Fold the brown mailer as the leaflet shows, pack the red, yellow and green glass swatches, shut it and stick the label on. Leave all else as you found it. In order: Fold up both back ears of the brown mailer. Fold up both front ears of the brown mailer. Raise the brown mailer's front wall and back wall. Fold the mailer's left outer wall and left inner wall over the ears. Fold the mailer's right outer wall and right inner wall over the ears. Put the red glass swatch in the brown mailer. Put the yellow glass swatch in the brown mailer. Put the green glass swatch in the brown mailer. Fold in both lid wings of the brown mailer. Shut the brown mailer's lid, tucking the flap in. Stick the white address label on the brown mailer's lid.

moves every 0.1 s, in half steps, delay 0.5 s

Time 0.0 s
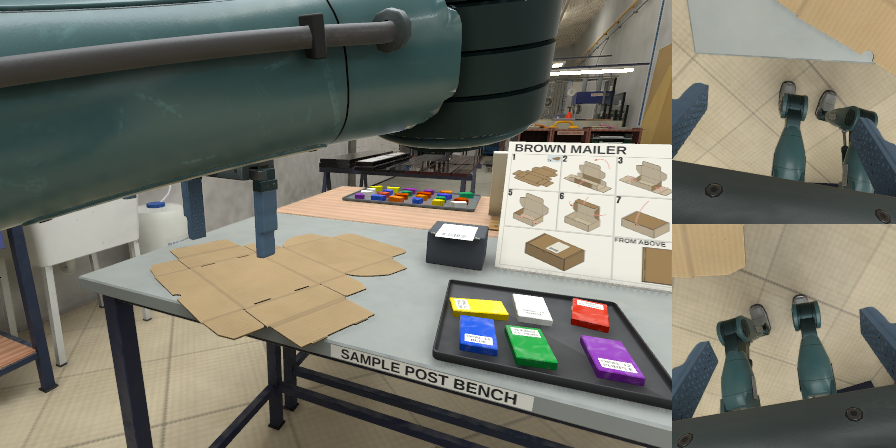C515 R467532360500600500583500444110e510488300 L398527419500600500582500443110e324483408

hold
R500496500 L500496500
R500486500e500486500 L500486500e500486500
R500472500e500470500 L500472500e500470500
R500460500e500460500 L500460500e500460500
R500450500e498456501 L500450500e502456499
R500450500e498458501 L502450499e502458499
R500460500e500462500 L500460500e500464500
R500464500e500462500 L500464500e500464500
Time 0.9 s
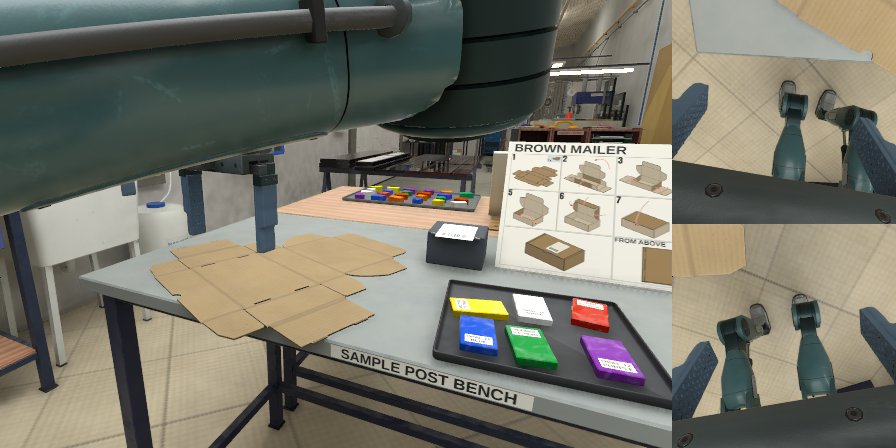C515 R467528360500600500583500444110e510485300 L398523419500600500582500443110e324480408

R500466500e500464500 L500466500e500464500
R500466500e500466500 L500466500e500464500
R500466500e500466500 L500464500e500464500
R500466500e500464500 L500466500e500464500
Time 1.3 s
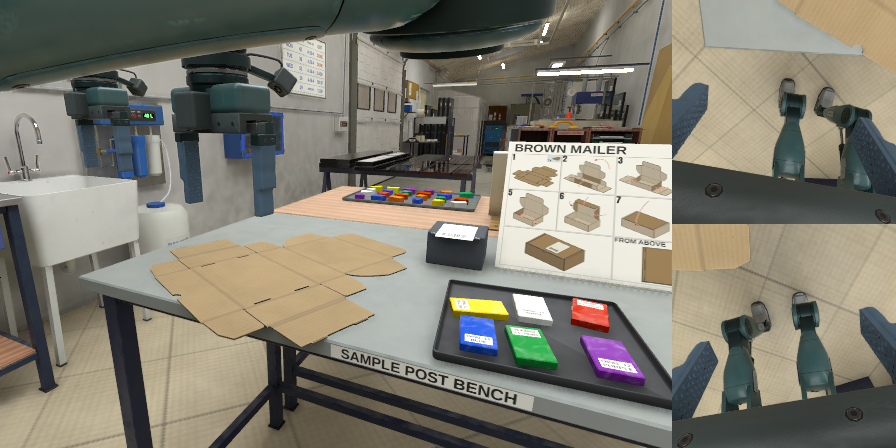C515 R467518360500600500583500444110e510475300 L398513419500600500582500443110e324471408

R500462500e500462500 L500464500e500464500
R500464500e500464500 L500464500e500464500
R500466500e500466500 L500466500e500466500
R500468500e500468500 L500468500e500466500
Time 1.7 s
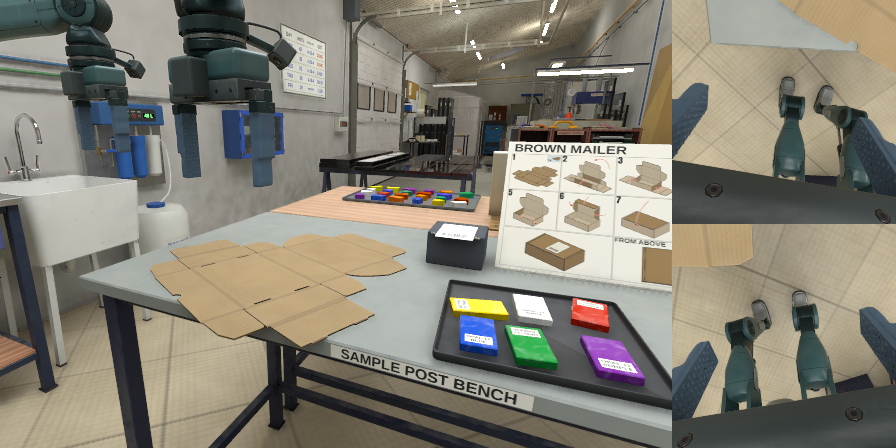C515 R467511360500600500583500444110e510468300 L398506419500600500582500443110e324463408

R500470500e500468500 L500470500e498468501
R500478500e502470499 L500476500e498468501
R500490500
hold
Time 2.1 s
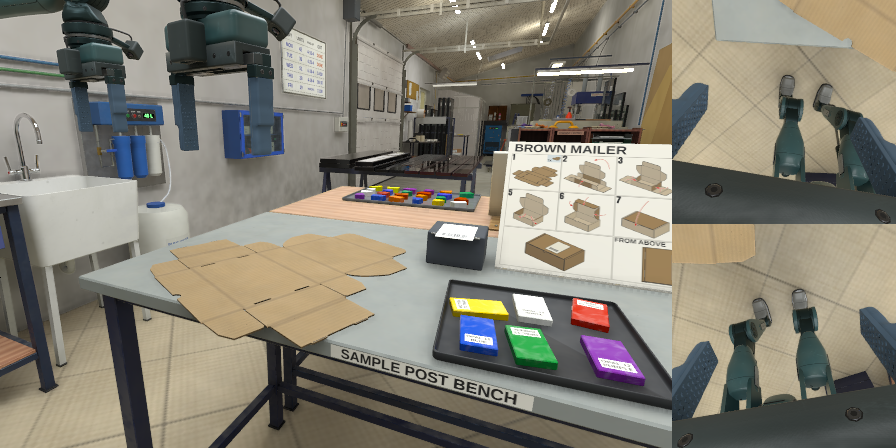C515 R467503360500600500583500444110e510460300 L398498419500600500582500443110e324455408

hold
hold
hold
B501500500
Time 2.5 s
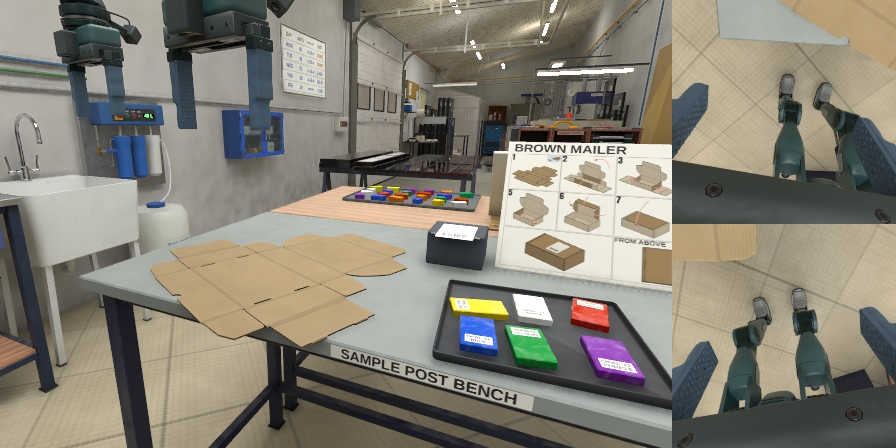C515 R467498360500600500583500444110e510454300 L398493419500600500582500443110e324449408

B507497503
B519492509
B533487515
B544483519
B552480523
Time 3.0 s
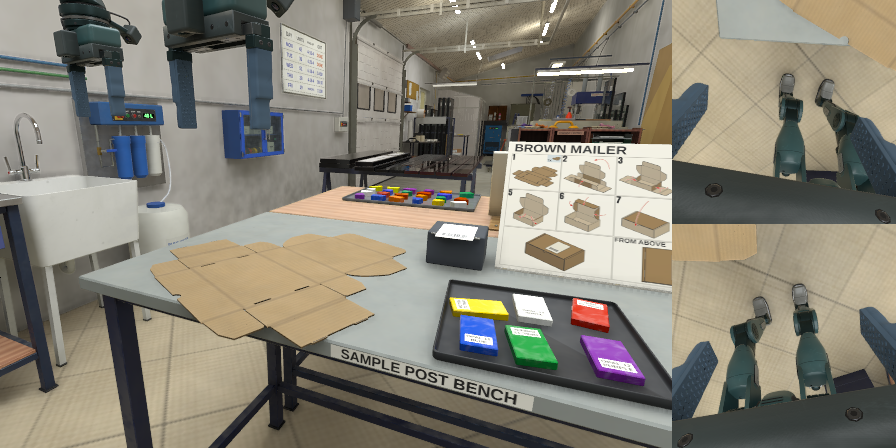C515 R467498360500600500583500444110e510454300 L398493419500600500582500443110e324449408

B555479524
B553479523
B547481521
B538485518
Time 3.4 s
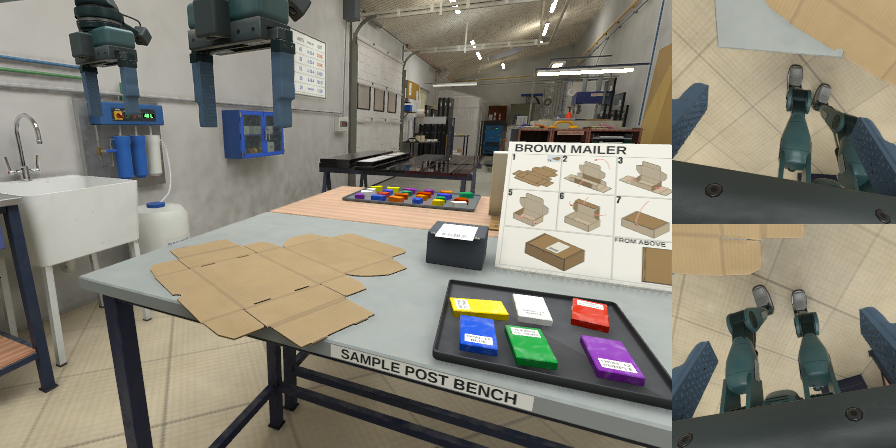C515 R475498371500600500585500447110e521454313 L404493427500600500585500447110e331449413

B526490512
B512495506
hold
hold
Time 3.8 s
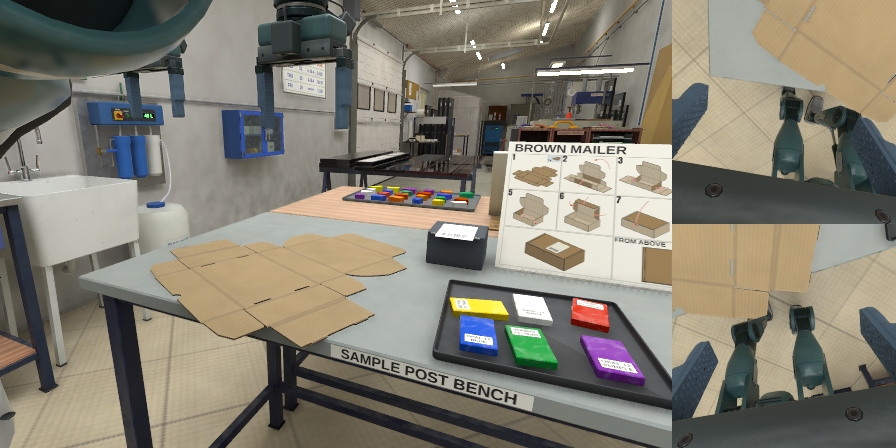C515 R490498391500600500588500453110e540454337 L415493442500600500588500453110e343449423

hold
hold
hold
hold
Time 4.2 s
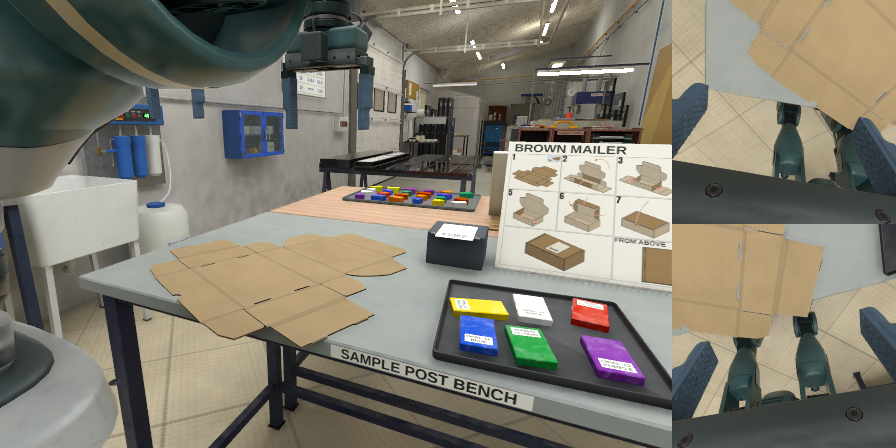C515 R494498398500600500589500455110e545454345 L418493447500600500589500455110e346449426

hold
R498500501
R493502499498502504500
R485504497497506511500
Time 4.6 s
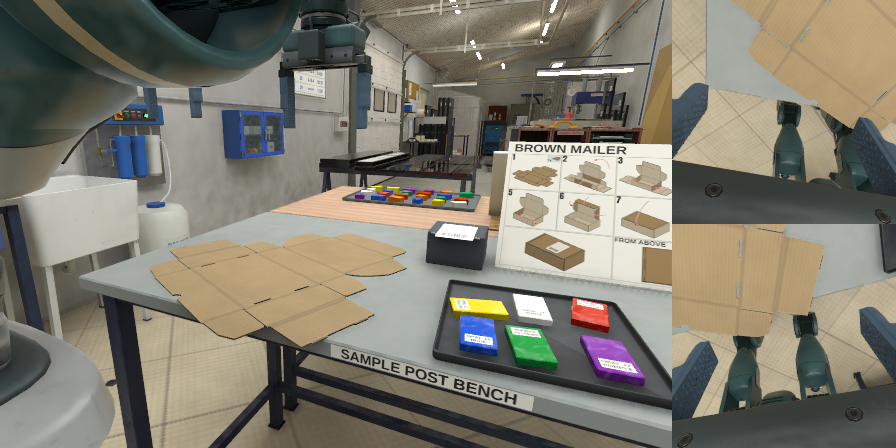C515 R494498397500600500589500455110e545454344 L418493447500600500589500455110e346449426

R474506494495512516500
R464508493493516520500
R454506492490520527500e501510502
R445504492485526534500e503510498
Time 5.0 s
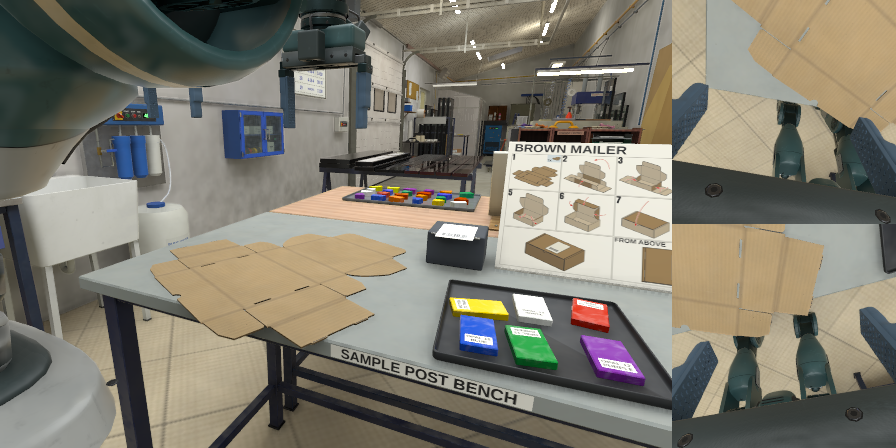C515 R493498397499600499589500455110e545454345 L418493447500600500589500455110e346449426

R438500492481532539500e501514502
R431492491476536543500e503522501
R424482492469540547500e504528500
R423472498462546551500e503528501
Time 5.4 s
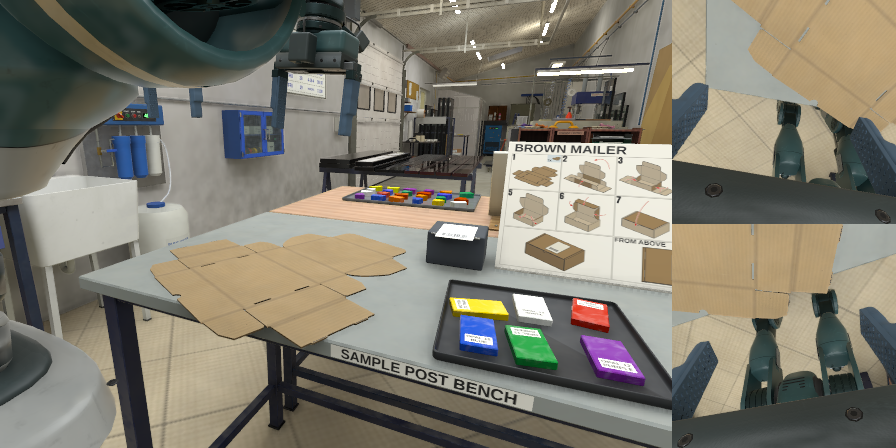C515 R485500396483599496582511444110e545457345 L418493447500600500589500455110e346449426

R424462504454550553500
R428450511446554554500
R434438521438556556500e503534501
R444432534427556558500e502532499
